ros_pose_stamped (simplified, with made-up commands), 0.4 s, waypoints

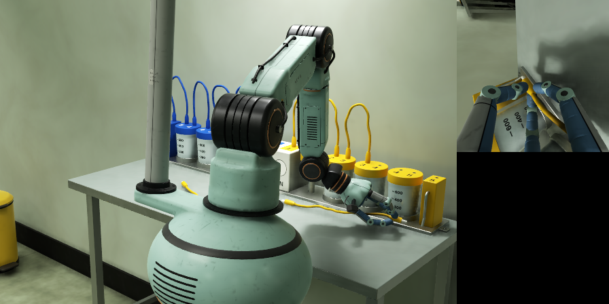R 538 -50 39, 43 -72 -54, 34 68 -65, 8, tips 0 -17 144, 9 3 145, -9 3 145. Base. Camera -970 -802 676, 72 64 -27, 67 -75 0
pose: {position: {x: 0.5384, y: -0.0501, z: 0.0388}, orientation: {x: 0.068, y: 0.874, z: -0.392, w: 0.278}}
gripper: {position: 0.0083}
thumb: {thumb_x: 0.0000, thumb_y: -0.0172, thumb_z: 0.1444}
index: {index_x: 0.0092, index_y: 0.0034, index_z: 0.1455}
middle: {middle_x: -0.0087, middle_y: 0.0034, middle_z: 0.1447}
base: {forward: 0.0000, left: 0.0000, turn_left: 0.000}

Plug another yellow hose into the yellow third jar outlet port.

pose: {position: {x: 0.5386, y: -0.0500, z: 0.0558}, orientation: {x: 0.069, y: 0.875, z: -0.392, w: 0.278}}
gripper: {position: 0.0185}
thumb: {thumb_x: 0.0000, thumb_y: 0.0039, thumb_z: 0.1327}
index: {index_x: -0.0208, index_y: -0.0125, index_z: 0.1205}
middle: {middle_x: 0.0198, middle_y: -0.0112, middle_z: 0.1210}
base: {forward: -0.0001, left: 0.0001, turn_left: 0.000}
